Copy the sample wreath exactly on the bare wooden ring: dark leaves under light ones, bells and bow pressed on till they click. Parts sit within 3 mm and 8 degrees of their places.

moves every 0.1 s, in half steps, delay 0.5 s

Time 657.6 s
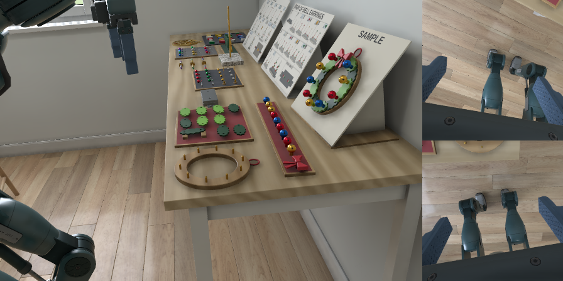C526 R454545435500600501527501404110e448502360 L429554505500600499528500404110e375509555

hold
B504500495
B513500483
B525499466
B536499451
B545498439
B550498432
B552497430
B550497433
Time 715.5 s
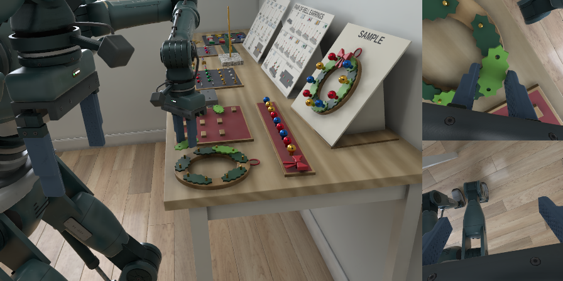C526 R453555351500600501488501401110e406521296 L475602456499600500429500571032e475529529

L507526508
L503522502
L500516500
L500512500
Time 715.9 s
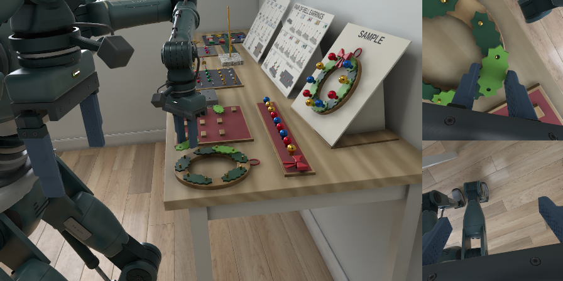C526 R453555351500600501488501401110e406521296 L476602457499600500430500571032e474529529

L500510500
L500510500
L500510500
hold
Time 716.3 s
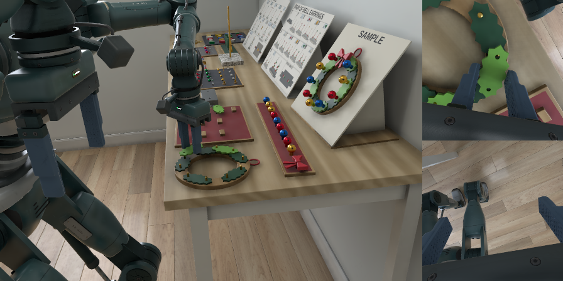C526 R453555351500600501488501401110e406521296 L477607458499600500430500571032e473532531

L500502500
hold
hold
L500502500500500500510
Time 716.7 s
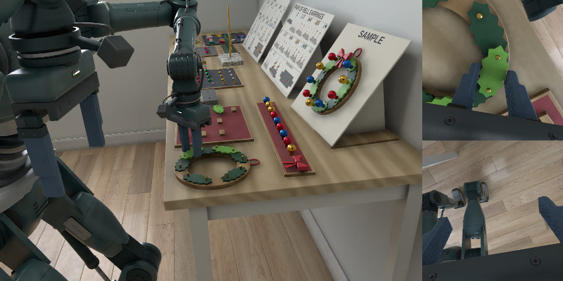C526 R453555351500600501488501401110e406521296 L477609458499600500430500571032e474533530

L500502500500500500509
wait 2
L500486500500498500500
L500462503500496500500
L501440511500490500500
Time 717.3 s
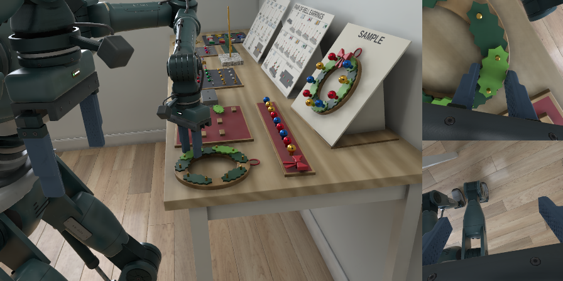C526 R453555351500600501488501401110e406521296 L477610458499600500430500571041e474533530

L501426528500482500500
L502428552500474500500e454464556
L504442579500470500500e433472570
L505464598500470500500e413488582
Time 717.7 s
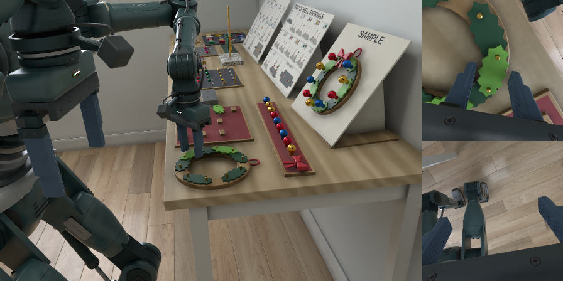C526 R453555351500600501488501401110e406521296 L477608458499600500429500571041e474533530

L506484606500470500500e403502579
L508496610502470501500
L508500610502470501500
L506500609500470500500
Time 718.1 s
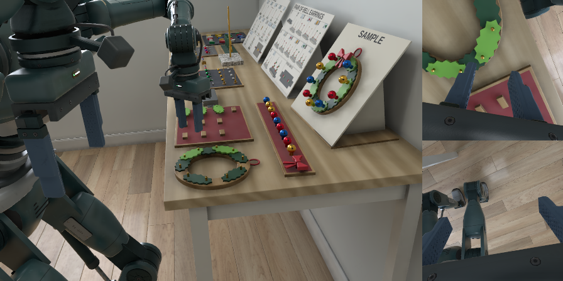C526 R453555351500600501488501401110e406522296 L477594466500600499420500560041e468526538

L505502611502470501500
L505502611502470501500
L506504609503470500500
L508512603501470498500
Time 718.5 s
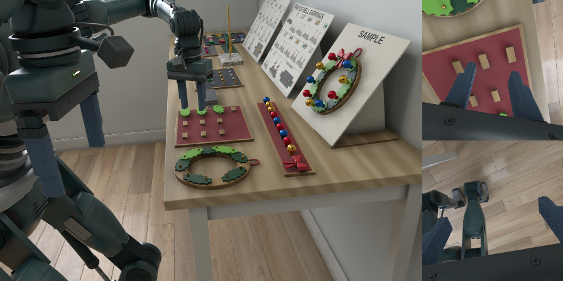C526 R453555351500600501488501401110e406521296 L479590488500600499409500541041e448526554

L507524592501472498500
L505536575502476501500
L503546551502480501500
L502546527501486498500
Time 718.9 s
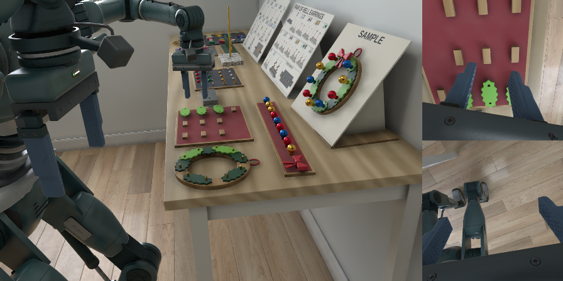C526 R453555351500600501488501401110e406521296 L480590512499600499402500519041e428529562

L501538511501492498500
L499524504500494500500
L500510500
hold
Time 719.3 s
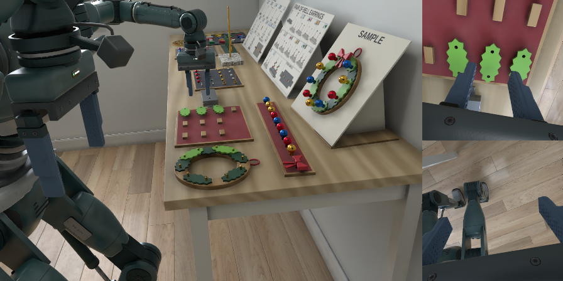C526 R453555351500600501488501401110e406521296 L481596529499600500400499500041e416531564

hold
hold
hold
L500516500
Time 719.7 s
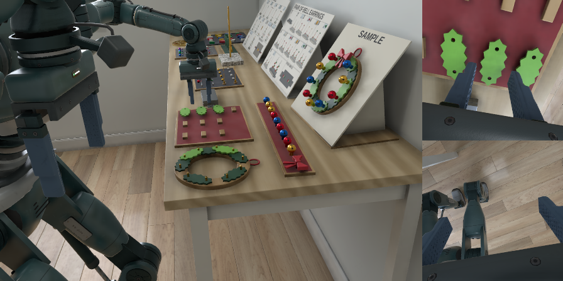C526 R453555351500600501488501401110e406521296 L481603532500600500400500494041e416531564

L500530500
L500532500
L502524501
L500514500
L500506500
hold
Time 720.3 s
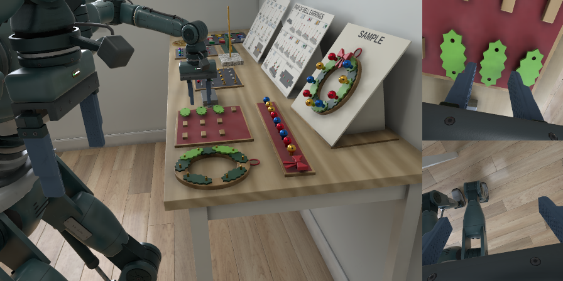C526 R453555351500600501488501401110e406521296 L481605532500600500400500494041e417531564

hold
L500500500500500500486
hold
hold
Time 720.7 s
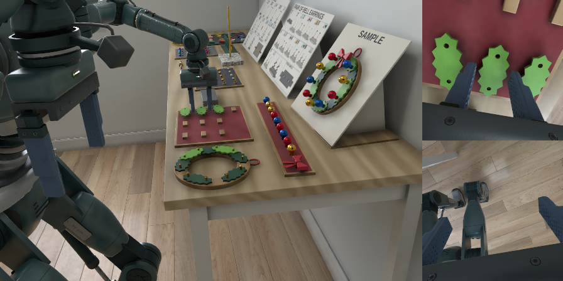C526 R453555351500600501488501401110e406521296 L481609532500600500400500494041e418531564

hold
hold
L500500500500500500492
hold
hold
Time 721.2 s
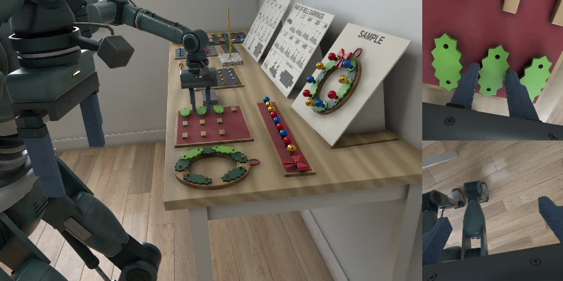C526 R453555351500600501488501401110e406521296 L481610532500600500400500494033e418531564

L500476497
L499450494
L499428482500496500500
L498424463500492500500
L495436435502488501500
L493456411502488501500
L494476397500488500500
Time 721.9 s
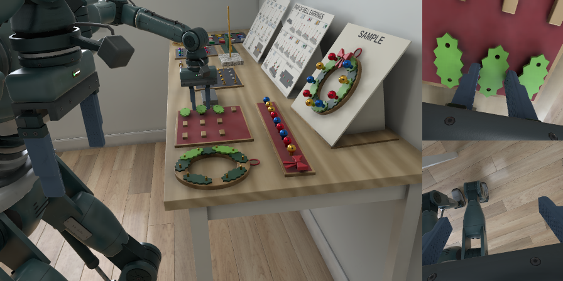C526 R453555351500600501488501401110e406521296 L481606531500600500400500494032e417531564

L494490391499488502500
Re499500502 L492498390497488500500e587484476
L492500390497490500500e590476469
L494498391498490499500
